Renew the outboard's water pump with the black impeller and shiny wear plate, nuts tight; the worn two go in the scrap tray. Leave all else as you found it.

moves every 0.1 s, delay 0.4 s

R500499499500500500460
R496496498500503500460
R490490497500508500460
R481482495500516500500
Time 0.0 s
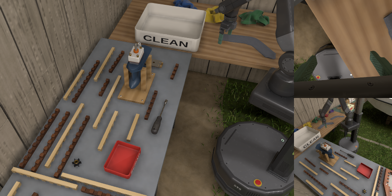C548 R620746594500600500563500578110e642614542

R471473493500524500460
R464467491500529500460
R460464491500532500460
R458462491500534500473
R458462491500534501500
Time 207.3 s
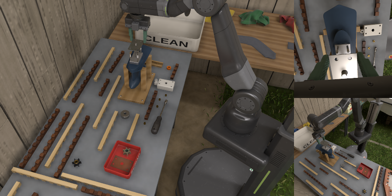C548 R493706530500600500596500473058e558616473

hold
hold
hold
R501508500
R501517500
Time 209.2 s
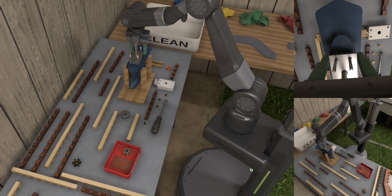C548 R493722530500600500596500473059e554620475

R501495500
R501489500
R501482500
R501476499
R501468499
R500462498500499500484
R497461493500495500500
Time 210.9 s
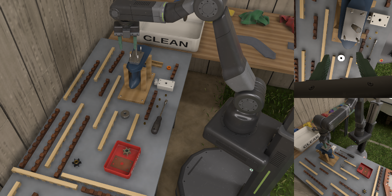C548 R480699506501600500600499504054e557614461

R475528450500484501500
R475527450500485501500
R475527450499485500500
R475528451499485500500
R476527451500485501500
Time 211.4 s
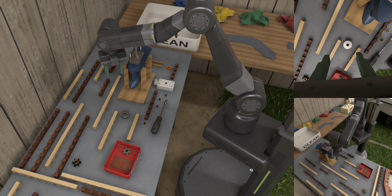C548 R466715477501600500594499534054e546619450

R476527450500484501500
R475527450499484501500
R475528451499485500500
R475527451500485500500
R475527450500485501500
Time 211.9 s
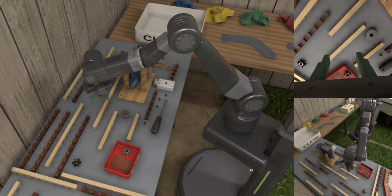C548 R450732446500600501578499563054e531633435

R476527451499485501500
R477526454499485501500
R479523459500487501500
R485516469500491501500
R491510480500494500500
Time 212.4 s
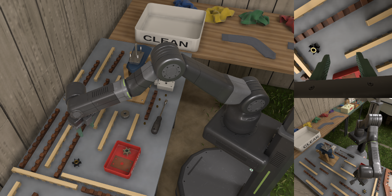C548 R437746421501600501558499581054e521648423

R496504491
R500501497499499501500
hold
R501498500500500500500
hold
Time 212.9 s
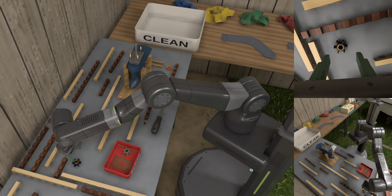C548 R427758401501600501539499592054e513669411

hold
R501505501
R501512501
R501518501500501500500
R501520500
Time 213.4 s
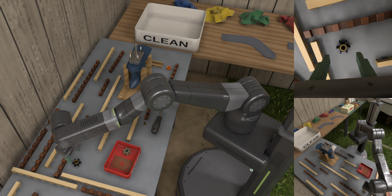C548 R426758400500600500539500592054e513669411

R501520500
R501518500
R501514500
R501511500
R501506500
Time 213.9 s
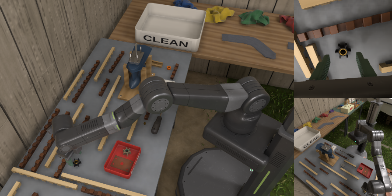C548 R426766401500600500540500592054e512673411

R501503500
R501501500
hold
hold
R502499501500500500481
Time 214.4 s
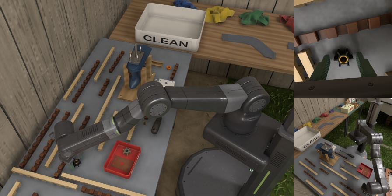C548 R426774401500600500540500592054e511678410

hold
R501499500
hold
hold
hold
hold
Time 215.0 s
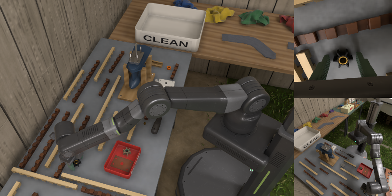C548 R426774401500600500540500592054e511678410

hold
R501498500
R501496500
R501494500
R501492500
R501489500
R502485501500501501500
R503478502500503501500
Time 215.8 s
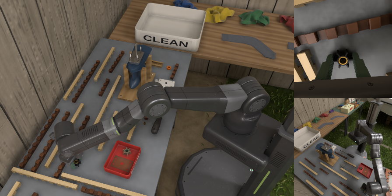C548 R426774401500600500540500592039e511677410

R504471505500507500500
R509463516500511500500
R516458529500514500500
R523459541500516500500
R527466547500516499500
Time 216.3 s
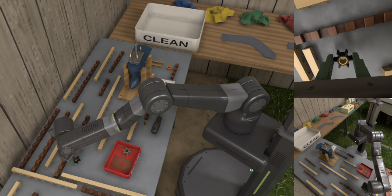C548 R427765401500600500543500590039e513670411

R528470549500515499500
R528470549500514500500
R528470549500515500500
R528470549500515499500
R528470550501515499500
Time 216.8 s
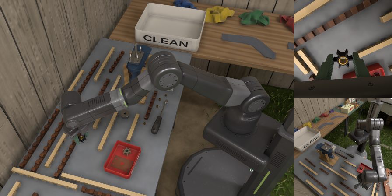C548 R437745421500600500566500575039e522645424

R528470550501515500500
R528470549500515500500
R528470549500515500500
R528470549501515500500
R528470549501515499500
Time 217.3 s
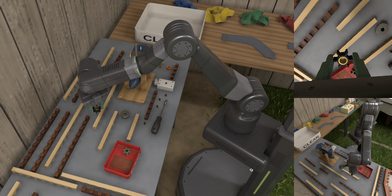C548 R452729449500600500585500553039e535627439

R528470549500514499500
R528470550500514500500
R528470550500515500500
R528470549500515500500
R528470549501515500500
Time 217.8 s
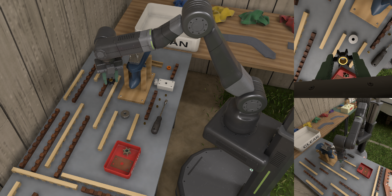C548 R466713476500600500597500526039e549617451

R528471548501515499500
R525473544500514499500
R521478539500512500500
R516488528500509500500
R511499517501507500500
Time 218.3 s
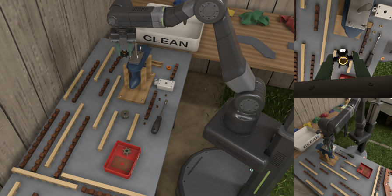C548 R480698502500600500600500501039e558613459

R506509509501507500500
R504515505500506500500
R502514502500504500500
R501509500
R501504499
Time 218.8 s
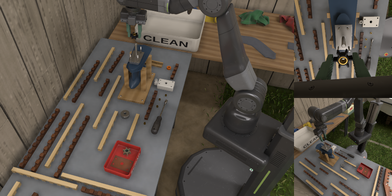C548 R490690521500600500598500478039e562612466

hold
hold
hold
R501505499
R501513499
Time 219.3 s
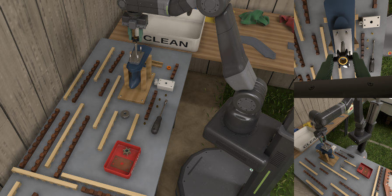C548 R490696522500600500596500473039e561613467

R501517500
R501519500
R501528500
R501536499
R501534500
R501526500
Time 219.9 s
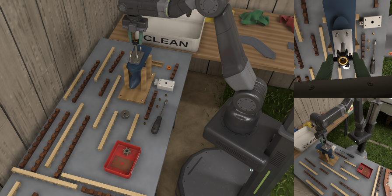C548 R490702522500600500596500473039e559614468

R501516499
R501508499
R501503500
R501501500
hold
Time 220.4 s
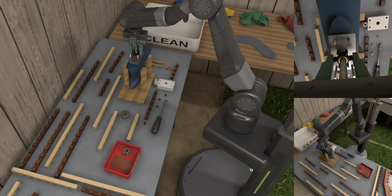C548 R490719522500600500596500473039e554617471

hold
R501499499500500500514
hold
hold
hold
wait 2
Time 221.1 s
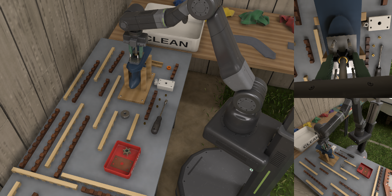C548 R490720522500600500596500473040e554618471

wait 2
R501495500
R501490500
R501484500
R501478500
R501470500
R501465499500498500505
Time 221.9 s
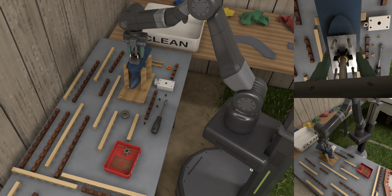C548 R490719522500600500596500473053e554617471

R500463495500488500500
R498466488500476500500
R494479473500470500500
R489495459500467500500
R487514451500463500500
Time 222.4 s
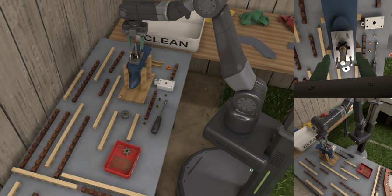C548 R490702521500600500598500481053e560613467

R487529448499461500500
R487536448499460500500
R488538449500460500500
R489541452500460501500
R490545457499460500500
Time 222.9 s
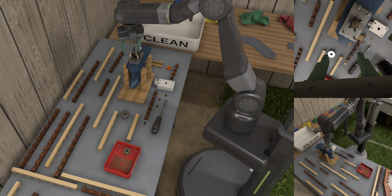C548 R484703499500600500589500546058e560611458

R492551466499459500500
R494556475500461501500
R497560484500472501500
R499560491500484500500
R500552497500493500500
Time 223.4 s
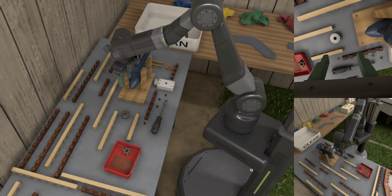C548 R478728474501600500530500595058e549617449

R501542500500498501500
R502531500
R502523500
R501516500500500500500
R501510501
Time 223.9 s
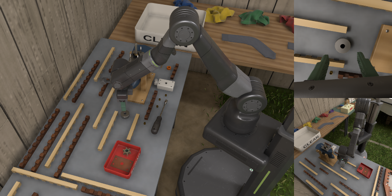C548 R476759469500600500501500600058e533630448

R501504500
R501500500
hold
hold
hold
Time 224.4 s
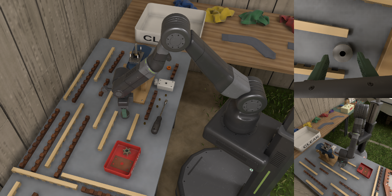C548 R477767469500600500501500600058e529635449

R500499500
R499500499
R500506499
R501512500
R501512500
R501509500
R501506500
R502504500
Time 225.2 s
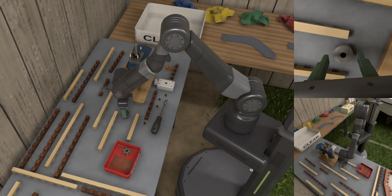C548 R476769469500600500501500600058e527637449

R502503500
hold
R501500500
R501499500499500500480
hold
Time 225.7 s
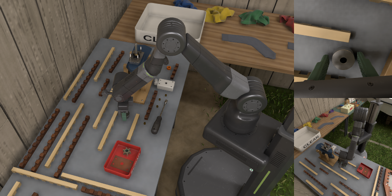C548 R476774469500600500501500600058e525639449

hold
hold
hold
hold
R501498501500500501504
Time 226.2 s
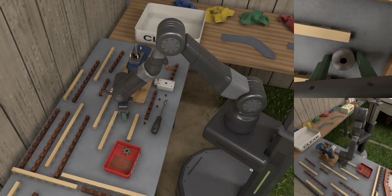C548 R476774469500600500501500600045e525639449

R501497501
R501495500
R501493500
R501489500
R501485500
R501479500
R501471500
